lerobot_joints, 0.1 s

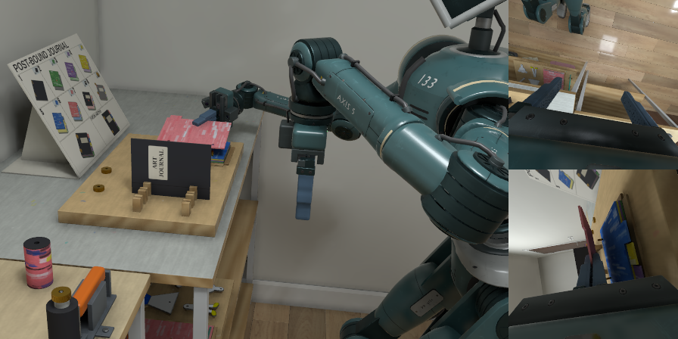R joints 40 37 -7 56 -71 77 4, 614 -319 94, 48 86 -19, 0 -22 -98, 2. L joints 104 77 -80 127 109 -107 54, 320 305 201, -1 -2 -100, 0 100 -2, 110. Torso joints 353. Base. Camera 315 1182 586, 9 -92 -37, -99 -12 5
{"right_j1.pos": 40.0, "right_j2.pos": 36.6, "right_j3.pos": -7.4, "right_j4.pos": 56.0, "right_j5.pos": -70.5, "right_j6.pos": 77.0, "right_j7.pos": 4.3, "right_grip.pos": 2, "left_j1.pos": 104.4, "left_j2.pos": 76.8, "left_j3.pos": -79.6, "left_j4.pos": 127.1, "left_j5.pos": 109.0, "left_j6.pos": -106.6, "left_j7.pos": 53.5, "left_grip.pos": 100, "t1.pos": 353.4, "forward.pos": 0.0, "left.pos": 0.0, "turn_left.pos": 0.0}

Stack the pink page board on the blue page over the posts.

{"right_j1.pos": 40.0, "right_j2.pos": 36.5, "right_j3.pos": -7.4, "right_j4.pos": 55.6, "right_j5.pos": -70.5, "right_j6.pos": 77.0, "right_j7.pos": 3.9, "right_grip.pos": 0, "left_j1.pos": 104.4, "left_j2.pos": 76.8, "left_j3.pos": -79.6, "left_j4.pos": 127.1, "left_j5.pos": 109.0, "left_j6.pos": -106.6, "left_j7.pos": 53.5, "left_grip.pos": 100, "t1.pos": 353.4, "forward.pos": 0.1, "left.pos": 0.0, "turn_left.pos": 0.0}
